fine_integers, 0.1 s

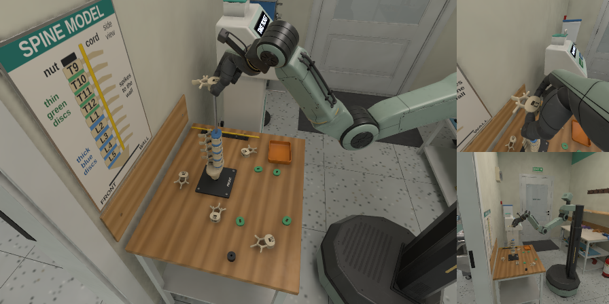R 745 388 446, 51 31 -80, 54 -84 2, 24, tips 22 26 129, 22 85 131, 8 54 76, -13 51 67. Base. Camera 319 886 825, 43 -57 -71, -80 -59 -1
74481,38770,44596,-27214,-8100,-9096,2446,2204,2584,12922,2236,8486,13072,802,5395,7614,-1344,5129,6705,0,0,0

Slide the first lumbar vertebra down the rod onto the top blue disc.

74534,38791,43964,-27188,-8155,-9091,938,2210,3330,12691,2354,7679,12849,804,5403,7616,-1342,5133,6697,-11,0,-1
